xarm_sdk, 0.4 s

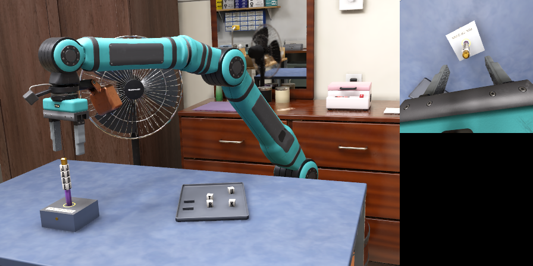R 679 -708 190, 3 -3 -100, -59 -80 1, 72. Base. Camera 1814 -417 470, -97 3 -22, 4 100 -5
arm.set_servo_cartesian([678.8, -708.0, 190.1, 179.4, -2.3, -36.5])
arm.set_gripper_position(557)
base.move(0.0, 0.0, 0.0)

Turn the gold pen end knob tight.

arm.set_servo_cartesian([635.0, -658.0, 229.5, 175.6, -19.0, -35.7])
arm.set_gripper_position(622)
base.move(0.0, -0.1, 0.0)
